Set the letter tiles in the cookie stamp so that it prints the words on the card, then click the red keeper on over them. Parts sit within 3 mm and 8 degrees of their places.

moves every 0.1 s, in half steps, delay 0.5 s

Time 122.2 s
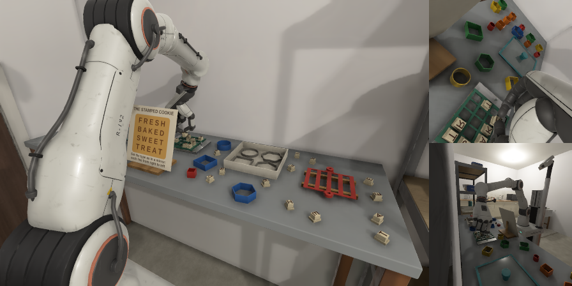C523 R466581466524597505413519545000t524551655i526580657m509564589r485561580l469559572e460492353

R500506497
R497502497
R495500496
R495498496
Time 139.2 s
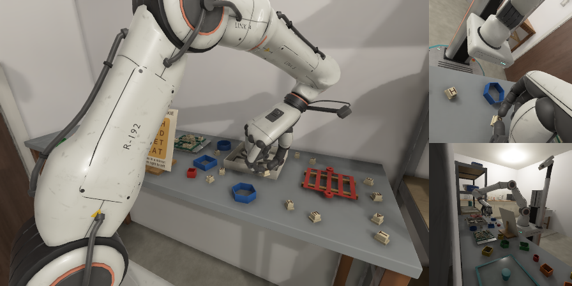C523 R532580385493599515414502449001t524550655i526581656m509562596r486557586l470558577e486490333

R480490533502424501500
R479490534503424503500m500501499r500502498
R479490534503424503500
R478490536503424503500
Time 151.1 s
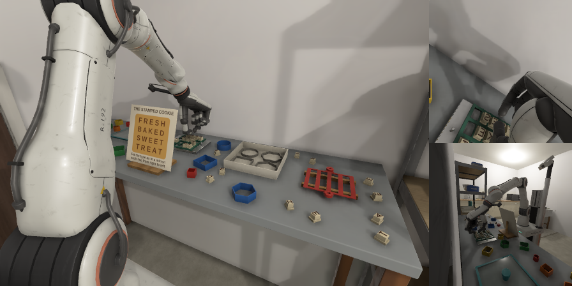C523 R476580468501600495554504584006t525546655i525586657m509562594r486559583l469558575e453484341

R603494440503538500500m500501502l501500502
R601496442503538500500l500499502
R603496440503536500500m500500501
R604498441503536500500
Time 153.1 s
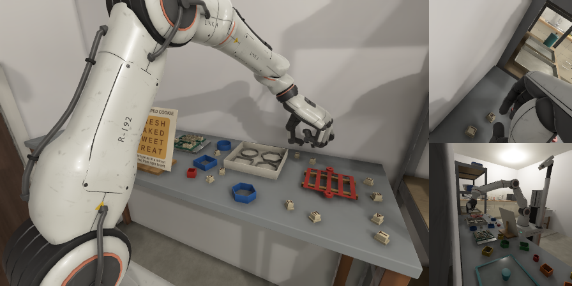C523 R578579413505599512590501456007t525546655i525588656m509561605r486558594l469555584e480489338

hold
R498500499
R497500500
hold
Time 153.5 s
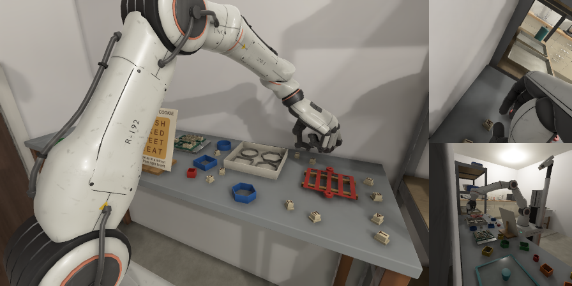C523 R580581411506599512587500451007t525546655i525588656m509561605r486558594l469555584e481490339

hold
hold
R506512502
R512524505500498500500
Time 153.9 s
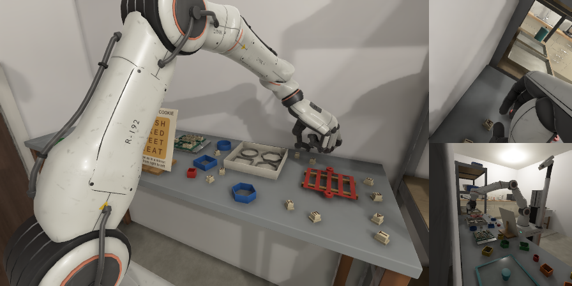C523 R580581411507599512587500451007t525546655i525588656m509561605r486558594l469555584e481490339

R510532503
R504528501
R500522500
R498516499t499503500i500497500
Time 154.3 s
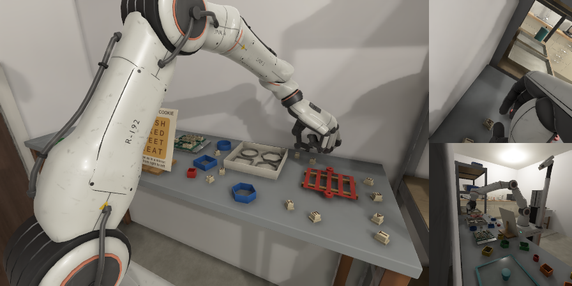C523 R581582412507599512587500451007t525546655i525588656m509561605r486558594l469555584e481490340

Rt500505500i501495500
R498504499
Rt500503500i500495500
Rt500502500i500495500
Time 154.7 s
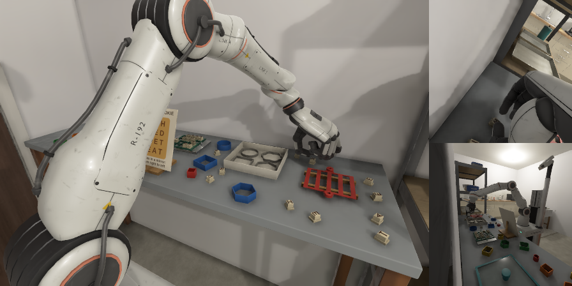C523 R582589413506599512588500452007t525546655i525588656m509561605r486558594l469555584e483492342

Rt500503500i501495500
Rt500500499i500499499l501500500
R498494499t501503497i501497497m500500498r500500497l501500498
R498474499t501506496i501495496m500499495r500500496l501501496
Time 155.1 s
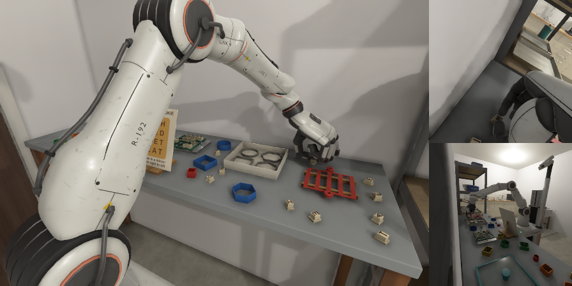C523 R582590413506599512588500452000t525551655i526583657m509561605r486558594l469555584e484493342

R494452500500496500500i501494497r499500496
R475442508499474502500t501507497m500500495r499500496l501501496
R452446517497450503500m500500495r500500496l501501497
R433456524497436503500m500500496r500501496l501501497
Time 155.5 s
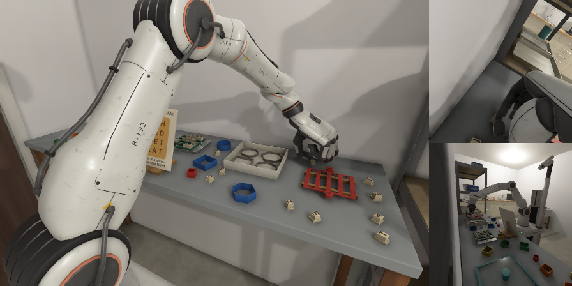C523 R582590413506599512588500452000t524551654i526581656m509562605r486558593l470555584e483493342

R424470528496432505500i501493497m500500496r500501496l500501497
R419478531496430505500m500500496r500501496l500501497
R418482533499432504500m500500496r500501496l500501497
R413486532497430503500m500501497r500501496l500501497
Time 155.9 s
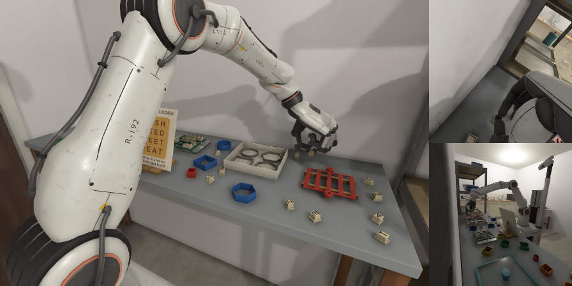C523 R577579415503599512595500470000t525551654i526581656m509561598r486557588l470557578e478487336

R415488530497434503500
R415492533496436505500m500502498r499502498
R415494533496436505500
R415494533497438503500
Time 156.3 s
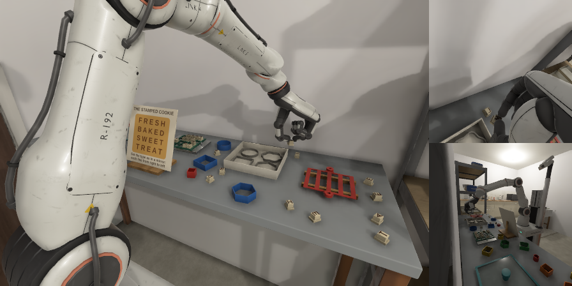C523 R559574422496600508598502521000t525551654i526580656m509561592r486559583l470558574e469481327

R412494533499436502500
R413496532497436500500
R412498533496436502500
R411500535496434502500
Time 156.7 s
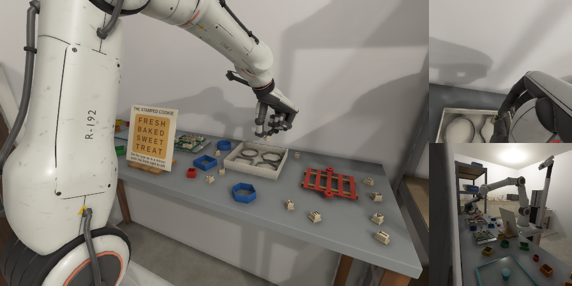C523 R541573429493600500576505564000t525551654i526580656m509563590r486560580l469559572e465479323

R409502533497432500500
R410502532498432499500
R412502530498432499500
R413504529497432500500
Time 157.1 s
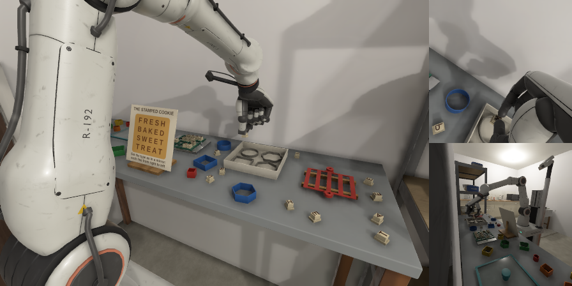C523 R522572436496600493538507592000t525551654i526580656m509563589r486560580l469559572e463478323

R413508529498430499500
R417510527498430499500
R418512526498426499500
R425514524501426498500
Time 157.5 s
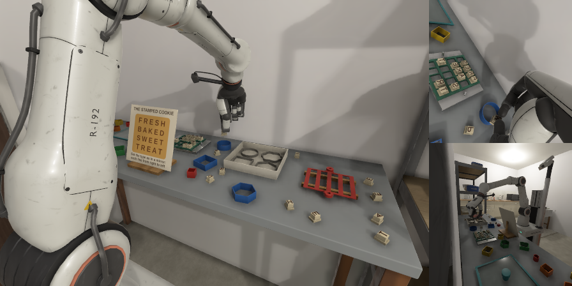C523 R503572443504599490488510599000t525551654i526580656m509563589r486560580l469559572e463480328

R434516520501428498500
R449518514501438498500
R460522511501446498500
R475524505500462500500
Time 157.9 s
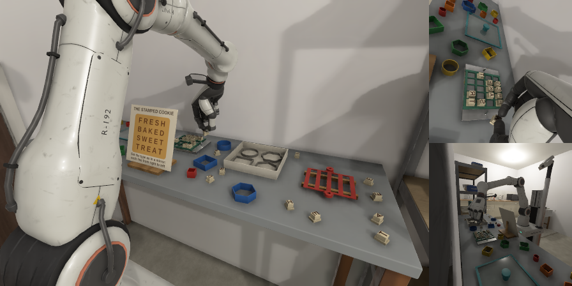C523 R486574450513599493440513579000t525551654i526580656m509563589r486560580l469559572e464484338

R482522503499476502500
R492512501499490502500
hold
hold
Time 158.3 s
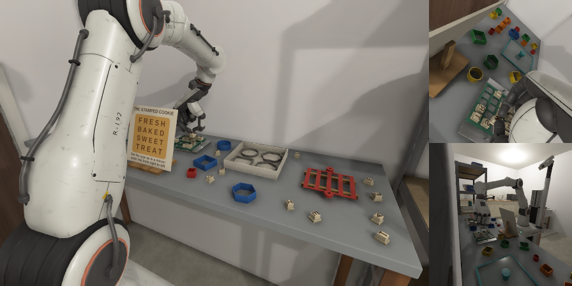C523 R475578454517598502411515542000t525551654i526580656m509563589r486560580l469559572e464489347

hold
hold
hold
hold
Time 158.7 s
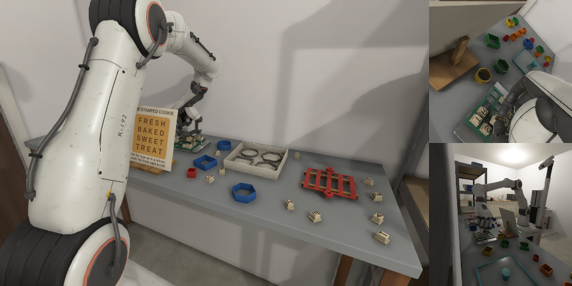C523 R472581455517599503407515532000t525551654i526580656m509563589r486560580l469559572e464491350

hold
R503498497
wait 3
R500504497500504500500
R498510499502508501500
R498512499
R501510498
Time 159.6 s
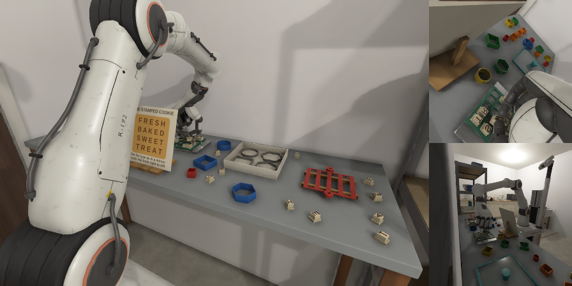C523 R472581455517599503407515532000t525551654i526580656m509563589r486560580l469559572e464491350

R503510497
R500506497
R497502497
R494500495
R495500496
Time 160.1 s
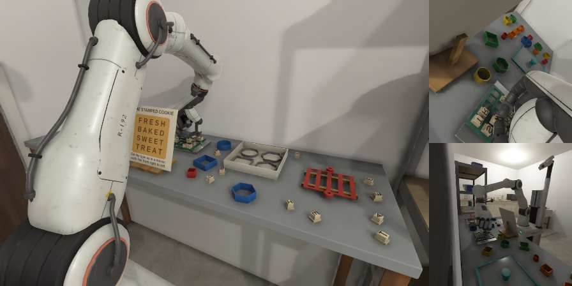C523 R472584455516599503408514536000t525551654i526580656m509563589r486560580l469559572e464491350

R500500497500500503500
R504500498498500512500
R506502500497500519500
R506500500498500514500
